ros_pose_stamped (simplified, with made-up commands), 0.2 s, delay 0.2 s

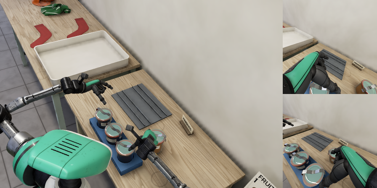R 464 23 201, -1 53 -85, 100 7 4, 71, tips 15 -13 123, 16 103 125, 6 44 74, -10 41 65, -21 39 59. L 534 312 251, 39 -67 -64, -86 -51 1, 71, tips 15 12 123, 15 -105 123, 6 -44 74, -9 -40 66, -21 -39 60. Base. Camera -116 -463 1186, 56 48 -68, 68 -73 5
right_pose: {position: {x: 0.4644, y: 0.0228, z: 0.2008}, orientation: {x: -0.651, y: -0.706, z: -0.202, w: 0.191}}
right_gripper: {position: 0.0712}
right_thumb: {thumb_x: 0.0151, thumb_y: -0.0128, thumb_z: 0.1227}
right_index: {index_x: 0.0156, index_y: 0.1028, index_z: 0.1247}
right_middle: {middle_x: 0.0064, middle_y: 0.0438, middle_z: 0.0743}
right_ring: {ring_x: -0.0097, ring_y: 0.0406, ring_z: 0.0655}
right_little: {little_x: -0.0215, little_y: 0.0389, little_z: 0.0593}
left_pose: {position: {x: 0.5340, y: 0.3119, z: 0.2512}, orientation: {x: 0.786, y: -0.446, z: 0.369, w: 0.214}}
left_gripper: {position: 0.0714}
left_thumb: {thumb_x: 0.0151, thumb_y: 0.0120, thumb_z: 0.1231}
left_index: {index_x: 0.0153, index_y: -0.1053, index_z: 0.1234}
left_middle: {middle_x: 0.0063, middle_y: -0.0435, middle_z: 0.0741}
left_ring: {ring_x: -0.0095, ring_y: -0.0402, ring_z: 0.0662}
left_little: {little_x: -0.0213, little_y: -0.0393, little_z: 0.0596}
base: {forward: 0.0000, left: 0.0000, turn_left: 0.000}

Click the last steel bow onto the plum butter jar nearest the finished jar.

right_pose: {position: {x: 0.4765, y: -0.0039, z: 0.2262}, orientation: {x: -0.685, y: -0.631, z: -0.273, w: 0.244}}
right_gripper: {position: 0.0710}
right_thumb: {thumb_x: 0.0148, thumb_y: -0.0124, thumb_z: 0.1225}
right_index: {index_x: 0.0155, index_y: 0.1060, index_z: 0.1235}
right_middle: {middle_x: 0.0064, middle_y: 0.0439, middle_z: 0.0744}
right_ring: {ring_x: -0.0097, ring_y: 0.0405, ring_z: 0.0651}
right_little: {little_x: -0.0208, little_y: 0.0393, little_z: 0.0586}
left_pose: {position: {x: 0.5342, y: 0.3121, z: 0.2525}, orientation: {x: 0.786, y: -0.446, z: 0.369, w: 0.214}}
left_gripper: {position: 0.0713}
left_thumb: {thumb_x: 0.0150, thumb_y: 0.0120, thumb_z: 0.1233}
left_middle: {middle_x: 0.0063, middle_y: -0.0434, middle_z: 0.0739}
left_little: {little_x: -0.0211, little_y: -0.0389, little_z: 0.0594}
base: {forward: 0.0001, left: 0.0002, turn_left: 0.000}
